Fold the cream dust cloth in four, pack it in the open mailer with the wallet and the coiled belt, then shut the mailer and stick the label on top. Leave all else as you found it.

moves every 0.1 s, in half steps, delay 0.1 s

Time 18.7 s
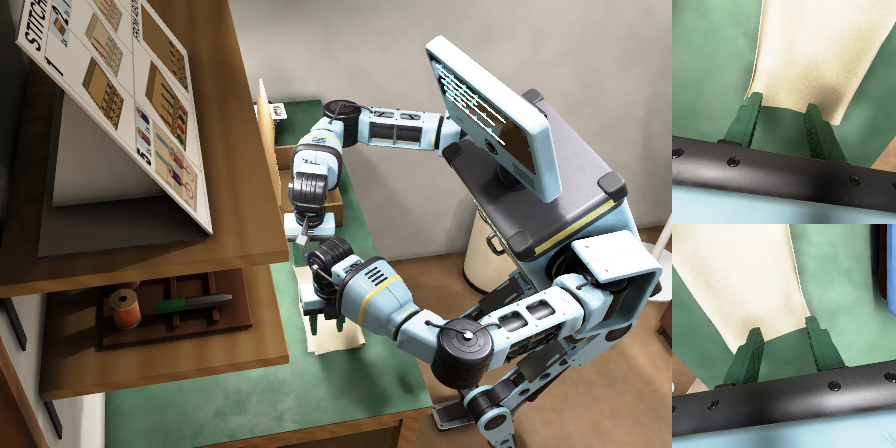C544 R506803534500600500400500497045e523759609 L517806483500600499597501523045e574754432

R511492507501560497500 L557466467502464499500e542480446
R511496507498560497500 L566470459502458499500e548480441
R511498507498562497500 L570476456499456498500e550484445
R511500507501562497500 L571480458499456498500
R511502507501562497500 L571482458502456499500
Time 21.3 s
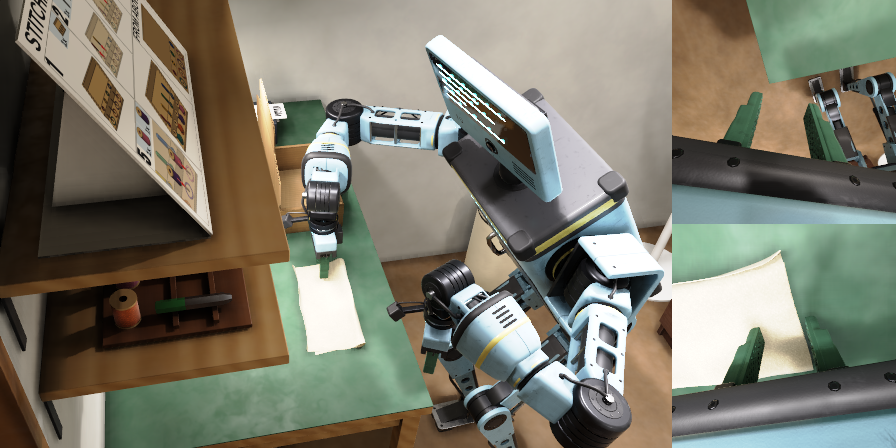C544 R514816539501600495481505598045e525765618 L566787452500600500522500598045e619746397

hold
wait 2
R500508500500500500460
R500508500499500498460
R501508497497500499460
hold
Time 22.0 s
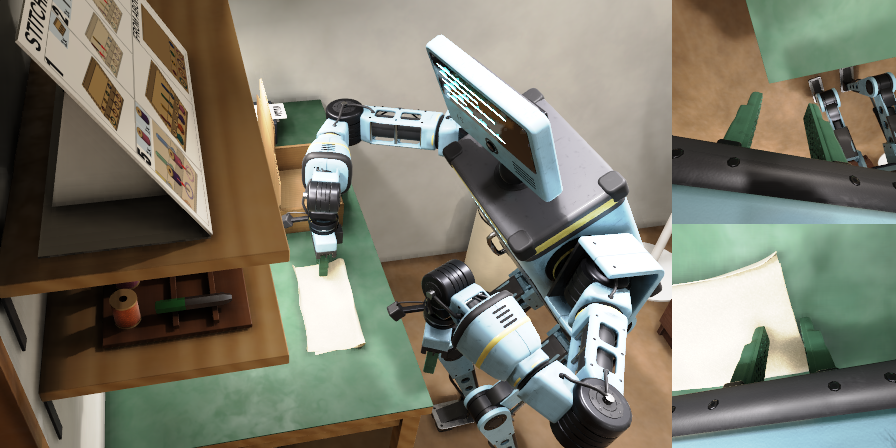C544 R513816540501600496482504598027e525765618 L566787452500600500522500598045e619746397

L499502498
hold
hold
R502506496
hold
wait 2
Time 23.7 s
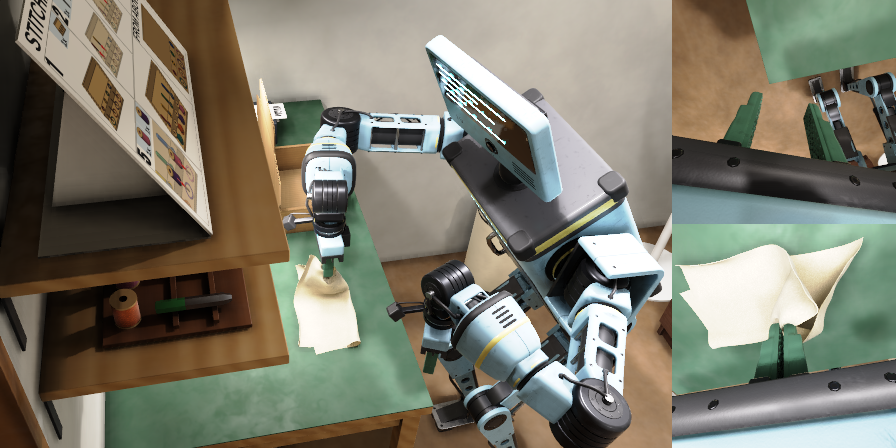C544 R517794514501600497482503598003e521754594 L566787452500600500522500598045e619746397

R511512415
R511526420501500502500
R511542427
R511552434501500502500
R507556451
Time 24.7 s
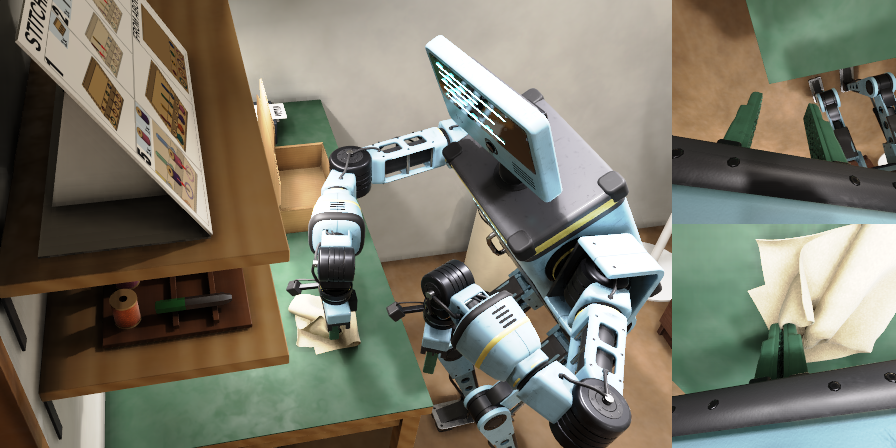C544 R520811485501600500482500598002e528760563 L566787452500600500522500598045e619746397

hold
hold
R500498500500500500540
R500500500500500500540
R500500500500500500540
R500500500500500500529
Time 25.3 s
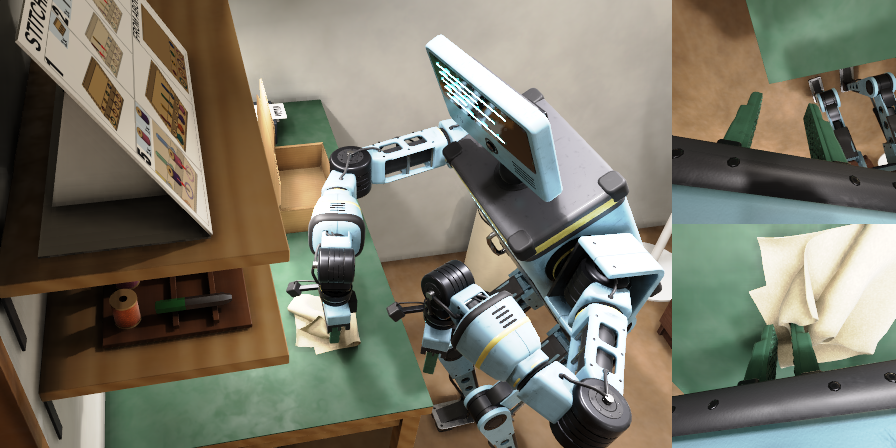C544 R520811485501600499482501598023e528760562 L566788452500600500522500598045e619746397

hold
hold
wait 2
R500498500
R500482500
R499466503
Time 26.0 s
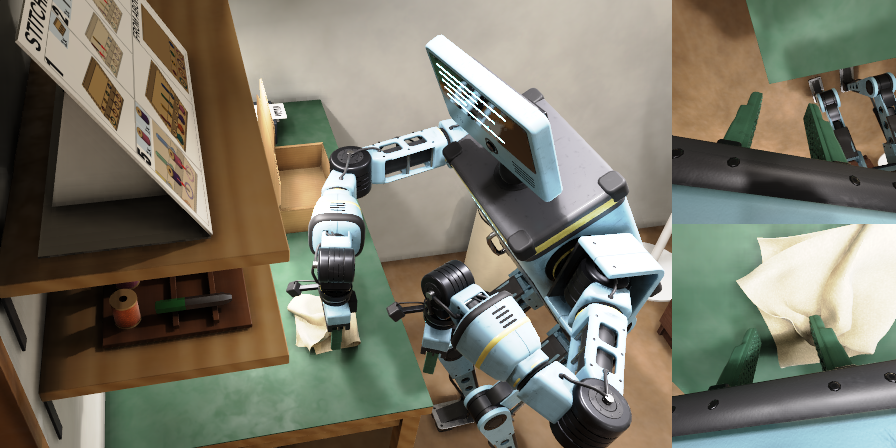C544 R520811485501600500482501598052e528760562 L566788452500600500522500598045e619746397

R493456519
R484456543497500499500
R474470571492500498500
R467494591492502498500e471504608
R472526576494502499500
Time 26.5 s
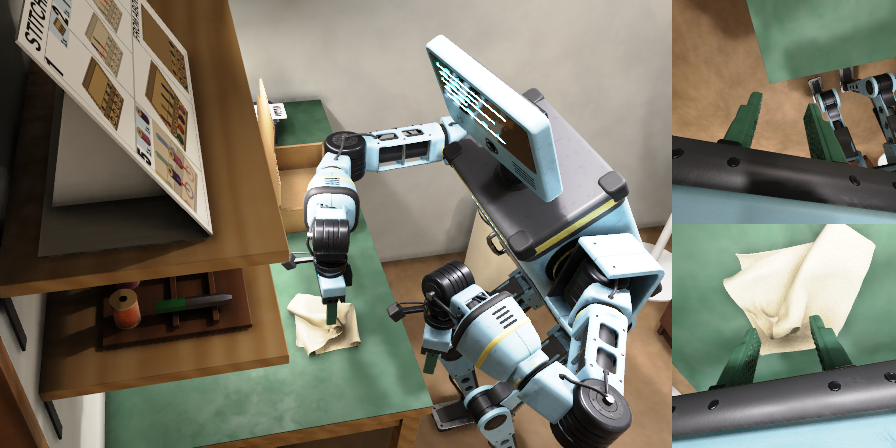C544 R516801497501600496482505598052e524757572 L566788452500600500522500598045e619746397

R485548545497500499500
R495546518
R498528504
R500512500
hold
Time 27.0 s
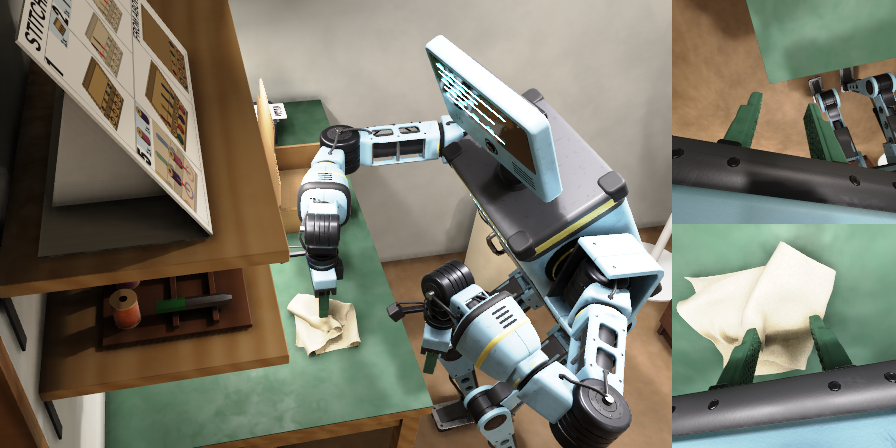C544 R513810505501600494482507598052e522762585 L566788452500600500522500598045e619746397

hold
hold
R500496500500500500540 L484504505500512500540
R500490500500500500540 L465508512500528500540
R498482501500500500540 L447512517500542500540
R498476501500500500528 L439514519500550500533
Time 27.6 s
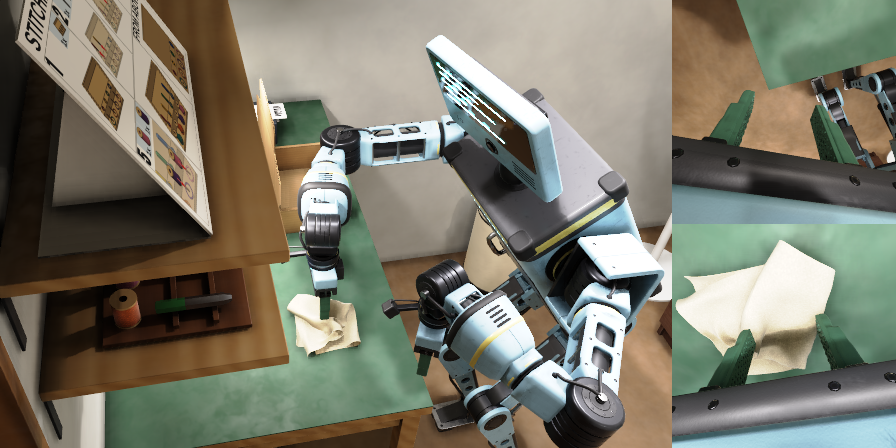C544 R514809505501600494482507598072e522762585 L563788453500600500531500595067e615746398

R501472502500496500500 L436516521500554500500
R506470501501492502500 L434514523501556502500e444502531
R509462504504486502500 L433514521501556502500
R514454508506482501500 L433516521501554502500
R514458508506480501500 L434516523499554503500
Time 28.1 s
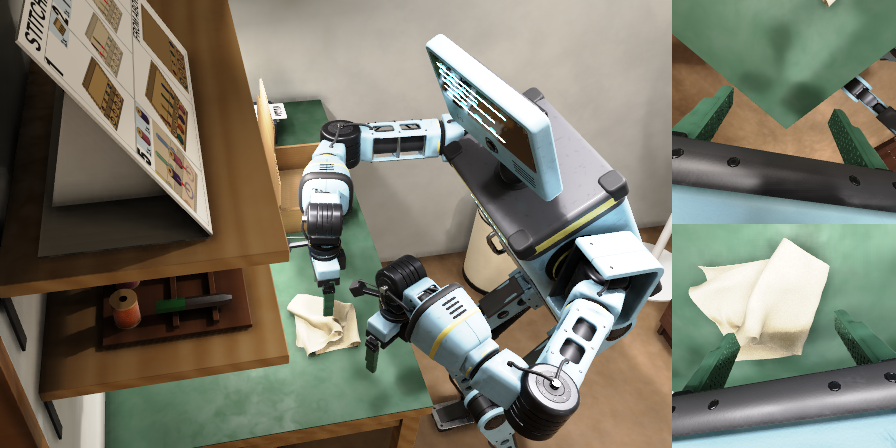C544 R515801506501600495476505597100e522757585 L546792459501600500573499568100e600748406

R511466507506482501500 L436514521499552503500
R510474505506486501500 L447512517501544502500
R507482503503490501500 L462508512500530500500
R506490501 L480504506498516501500
R503498501500498500500
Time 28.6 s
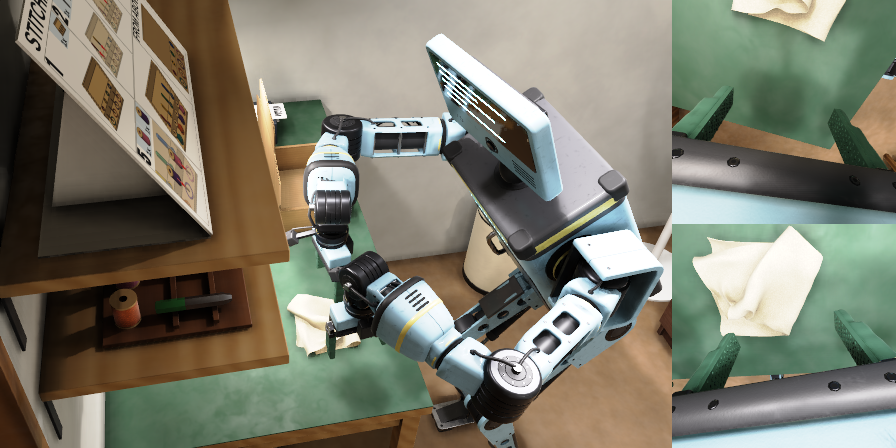C544 R518793507500600500463500593100e522753584 L531796464501600501595499532100e589751415

R500500500 L500500500501500502500
hold
R496502498500502500460 L503500501500500500460
R483508480500504500460 L507502503500498500460
R468518456500510500460e507498455 L513504506500496500460
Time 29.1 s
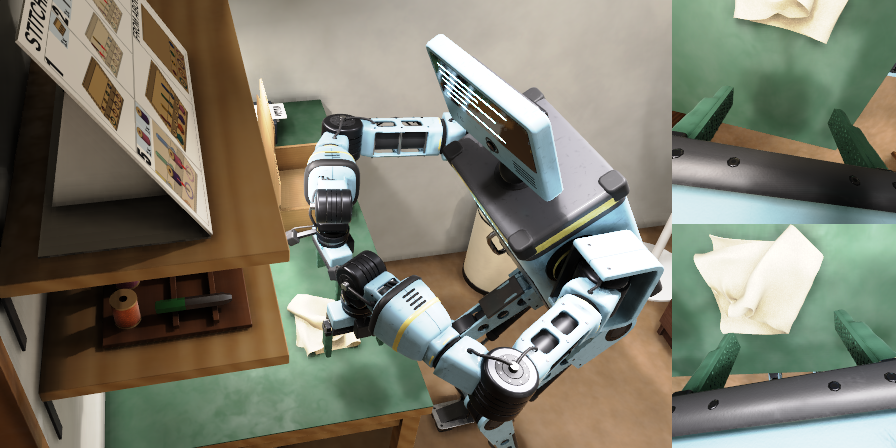C544 R518792507500600500462500593096e522752584 L530796464500600500595500530095e589751415

R450528432502514499460e515500427 L524508508500492500460e513498490
R440532419501518502460 L531510511500488500471e513494490
R441538421501518502460 L536512513500486500500
R450546435501514502462 L540514515500486500500
R470552460499508503500 L537514514500488500500
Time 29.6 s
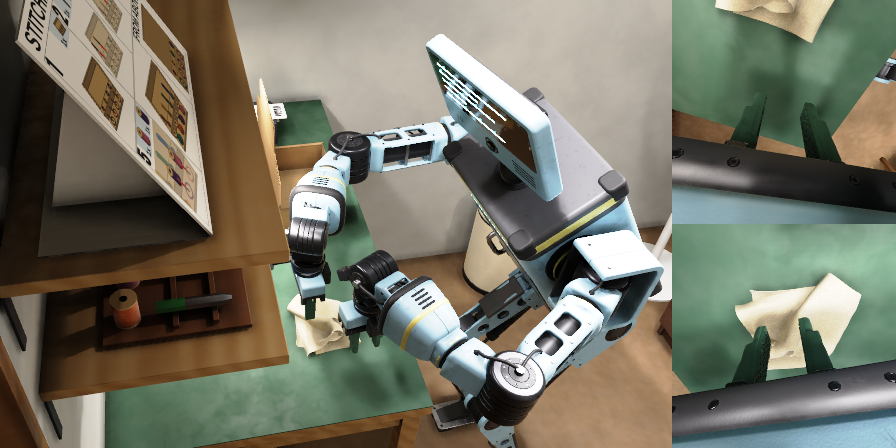C544 R505799491501600501474500597024e527753563 L537798467500600500592500538037e591751413

R487548482499504503500 L529510512500490500500
R493540497 L521508511502492499500
R497530499 L516506507
R499516498 L509502504500498500500
hold
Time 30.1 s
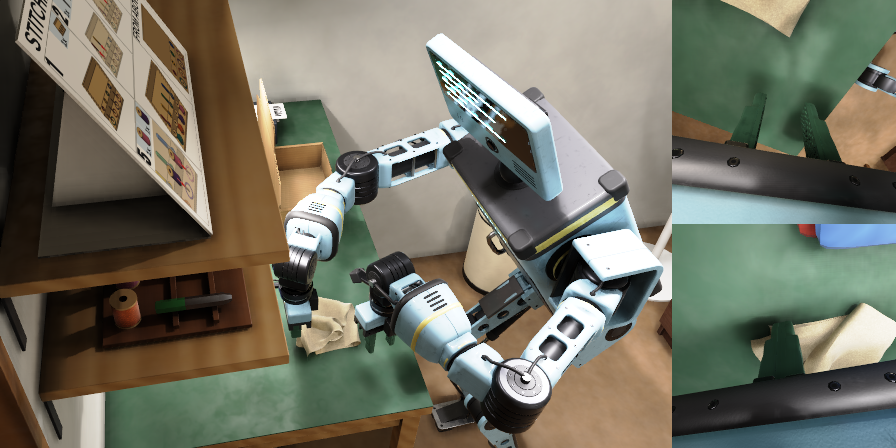C544 R500811485500600501478499598000e531759555 L544801470500600501589500546037e594753411

hold
hold
R502508499
R506520499497500499500
R508524497
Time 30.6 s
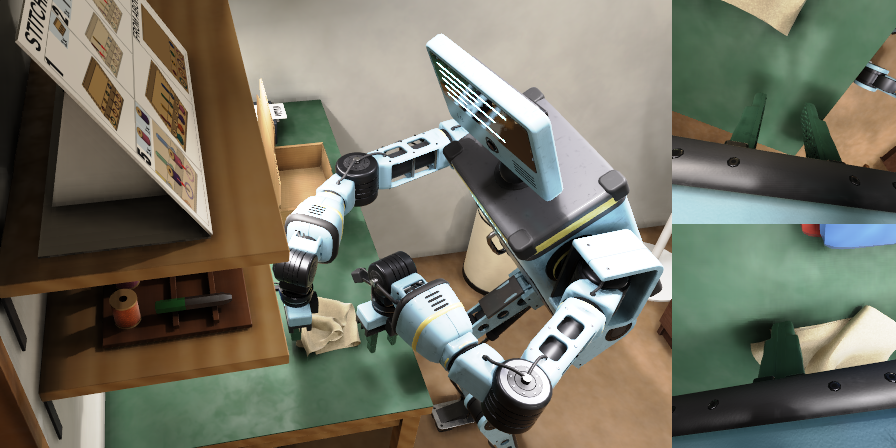C544 R500813485500600501478499598000e531759555 L544801470499600500589500546037e594753411

R502516499
hold
R500502500
R500502500
R500504500
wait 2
R502504496
R508504490
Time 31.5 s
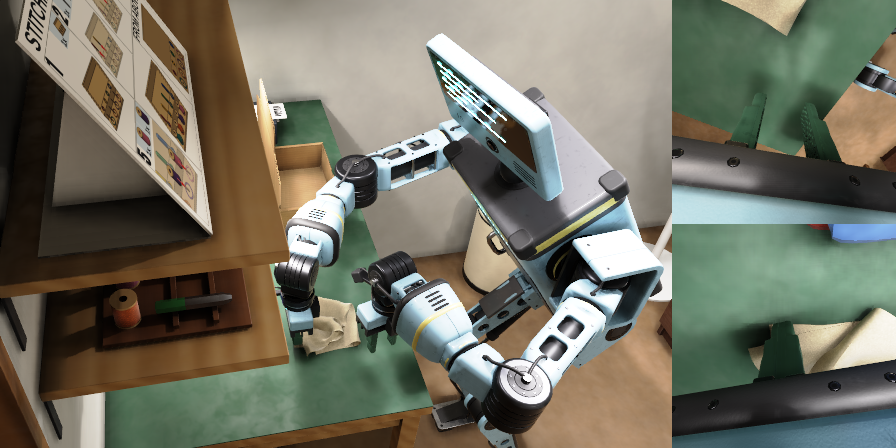C544 R501816485500600499478501598000e531762556 L544801470499600500589500546037e594753411

R514504484
R518504477
R521504473
R522504472
R518504479
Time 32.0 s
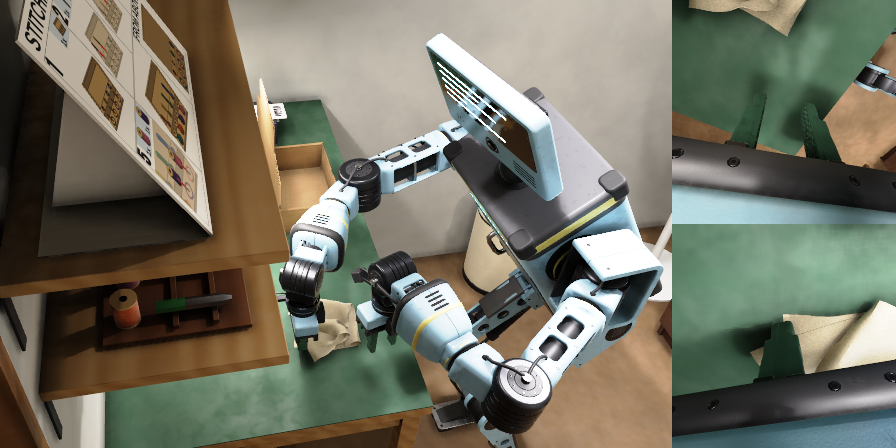C544 R504816480500600500478500598000e533762552 L544801470499600500589500546037e594753411

R511504488
hold
hold
R499494498
R496486498
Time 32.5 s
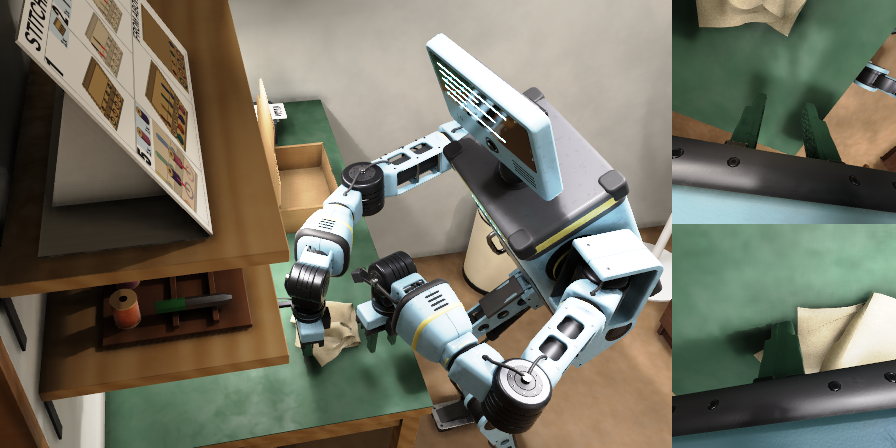C544 R507816478500600500478500598000e535762550 L544801470499600500589500546037e594753411

R488474500
R484470508
R477478519
R473490529
R475498528
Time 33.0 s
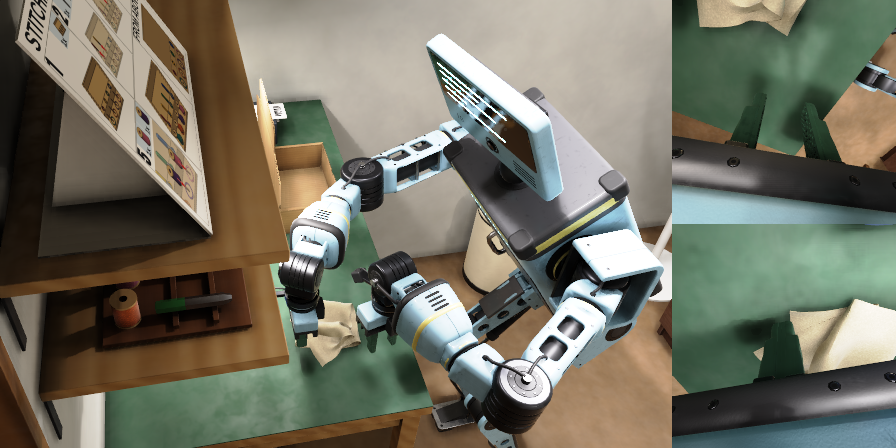C544 R503810480500600500478501598000e534759550 L544801470499600500589500546037e594753411

R484500520
R492500510
R498500504
hold
hold
R500502500
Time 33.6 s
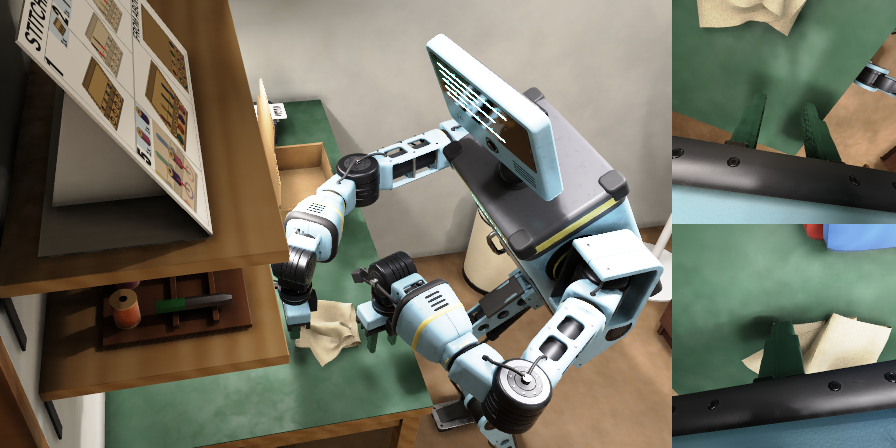C544 R500810484500600499478501598000e532759554 L544801470499600500589500546037e594753411

R507514503
R513528506502500499500
R510532505
R506528501
R500518500
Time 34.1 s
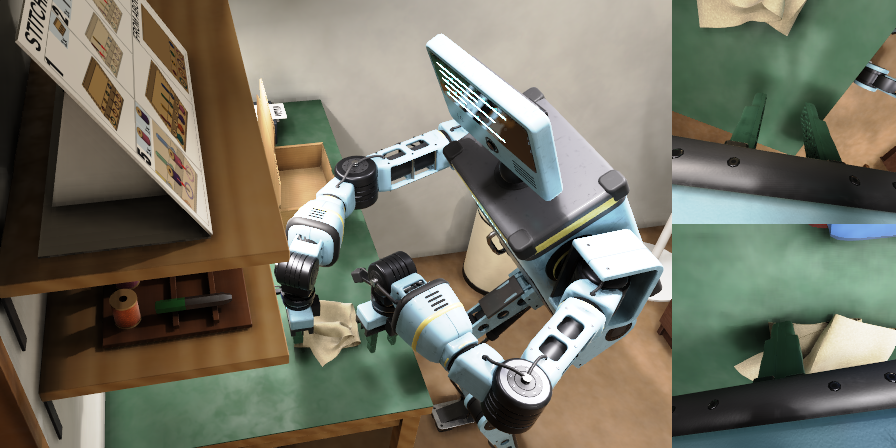C544 R501815485501600500478500598000e531762556 L544801470499600500589500546037e594753411

R500512500
hold
R500510500
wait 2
R501510497
R505508492
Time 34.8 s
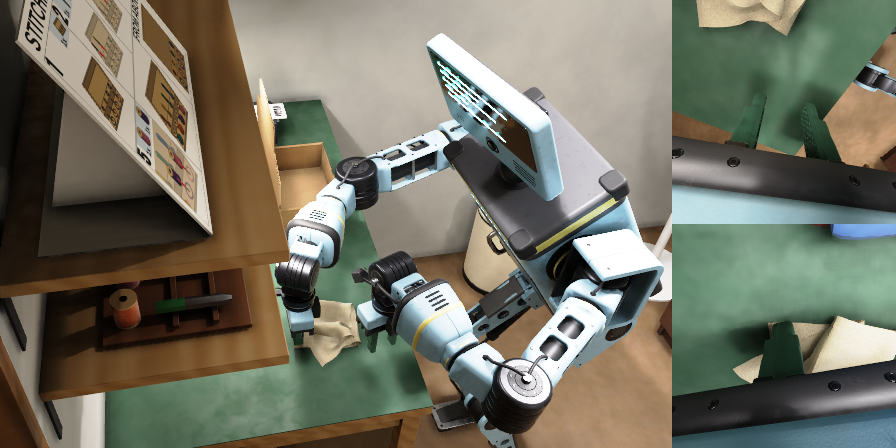C544 R501816485500600500478500598000e531763556 L545801470499600500589500546037e594753411

R508508486500500500500
R511508479
R513508475
R515508472
R517506471
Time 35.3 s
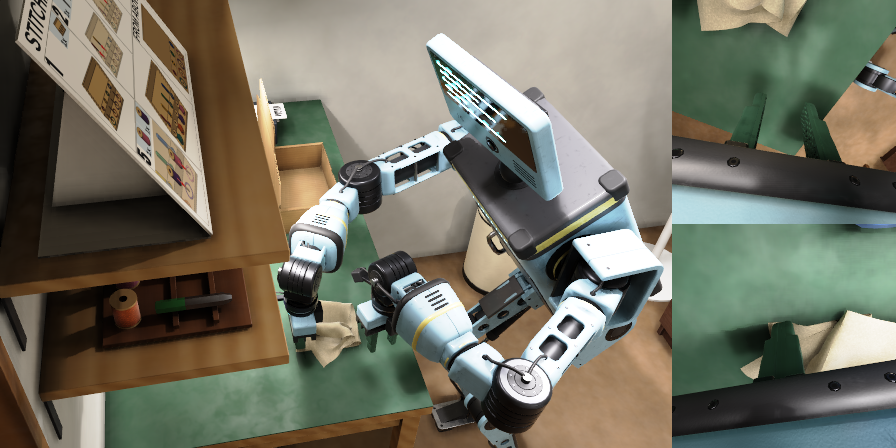C544 R503816481500600501479499598000e533763552 L544801470499600500589500546037e593753411

R517506471
R512508478
R508506486
hold
hold
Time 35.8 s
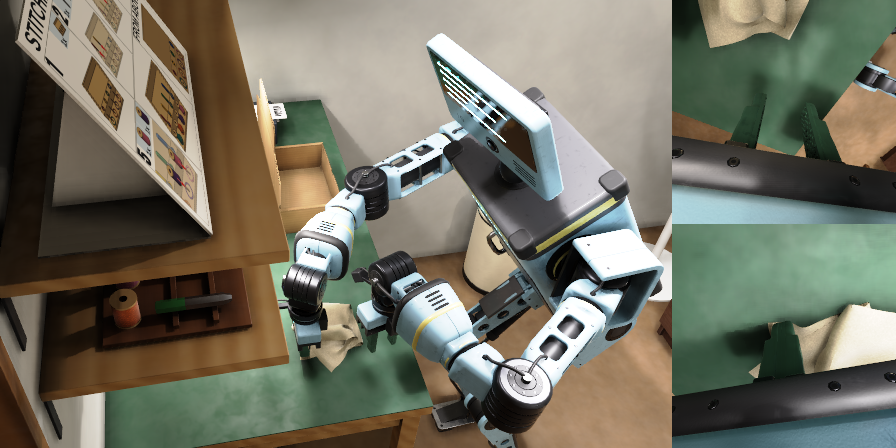C544 R505816477500600501479499598000e537762547 L544801470499600500589500546037e594753411

hold
R504488495 L499500498500500500540
R504466500 L498500497500500500540
R505442523500494500500 L485500483500506500540
R507434550498486501500 L468498471500514500530
R512436572497480499500 L449496456499522498500
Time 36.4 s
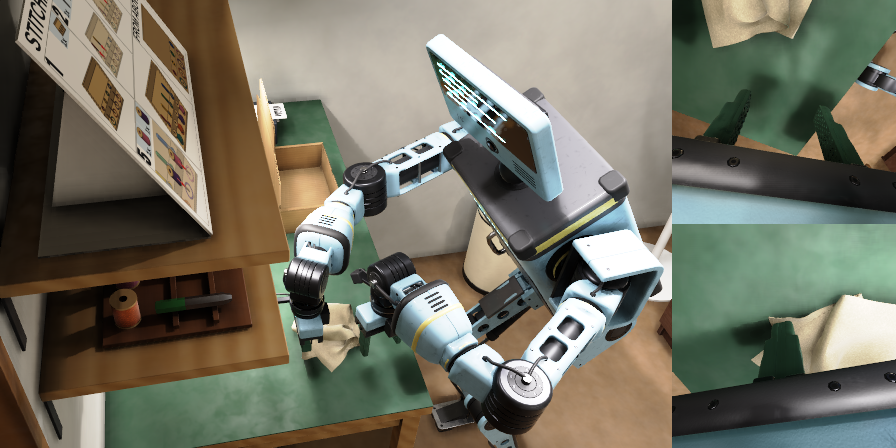C544 R506809478500600501477499597000e535760549 L543801468499600500590500544074e594753410

R515442585499476498500e453476598 L438496447499526498500
R513456574501478497500e467478580 L447496453500522500500
R511468555501484497500e481490557 L462496465500516500500
R509484530 L480498479
R504496510500498500500 L493500493498502501500
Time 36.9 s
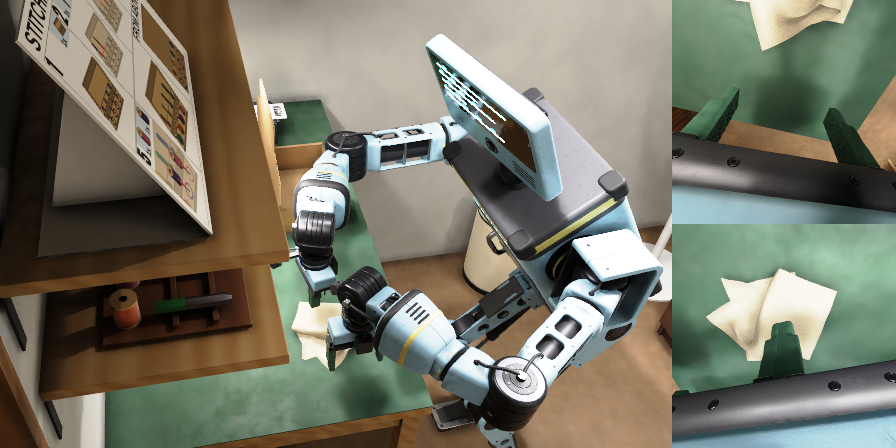C544 R510796496500600499460501591000e525755571 L530800457501600500596499526090e592753412

hold
hold
R493502507502498499540 L489508516501502502460
R486504516500498500540 L475520532501504502460
R476510527500496500540 L462532545500504500463
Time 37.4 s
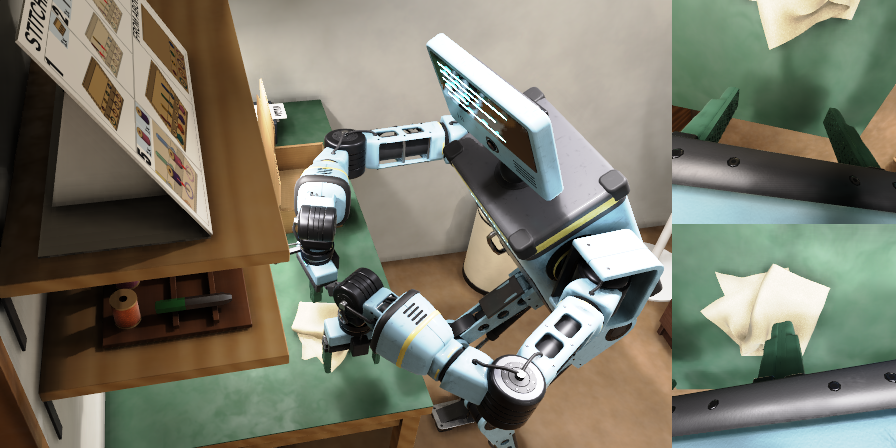C544 R510795498500600500458500591000e524755573 L528800457500600500597500525085e591753413

R470512535500496500540 L457538548500504500500
R468512536501496502531 L470540535
R472510531501496502500 L485538517499502503500e489512512
R480508524502496499500 L495528503
R486504518 L498520501
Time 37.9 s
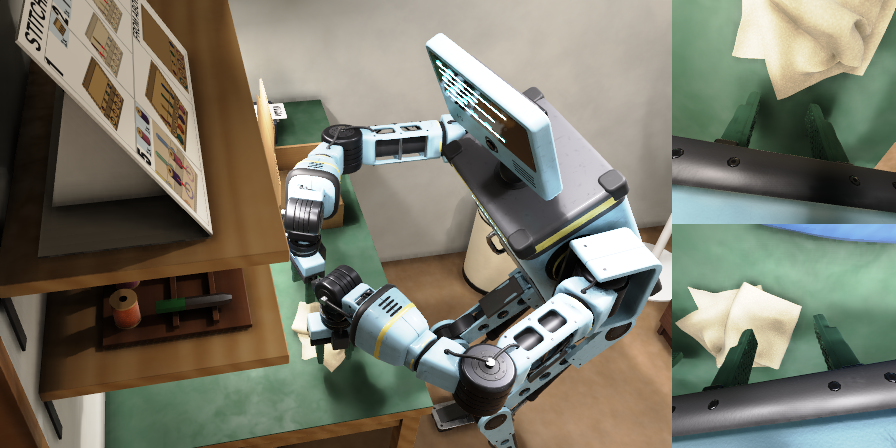C544 R503798506500600500455500589060e523757580 L520810467500600500598500522048e583757421

R492502510500498500500 L500510500
hold
hold
hold
L499506503502500499500
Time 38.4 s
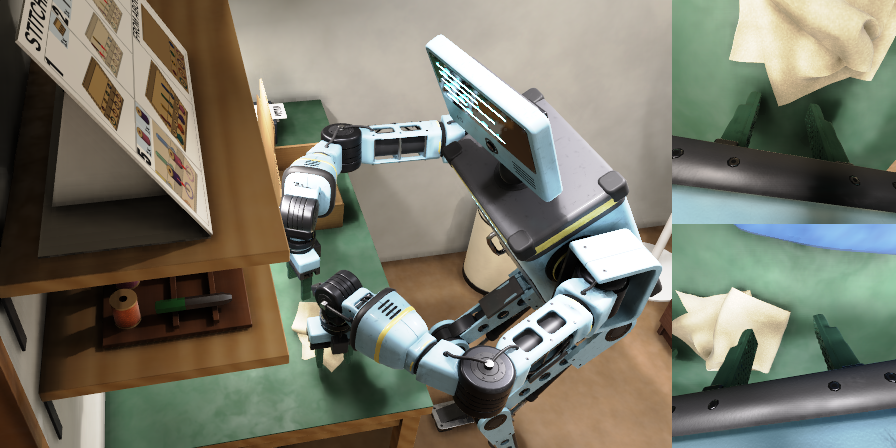C544 R501799509500600500454500589060e522758582 L520813467499600500598501522048e583758421

L500518507
L501522506
L502522503
L500516500
L500510500
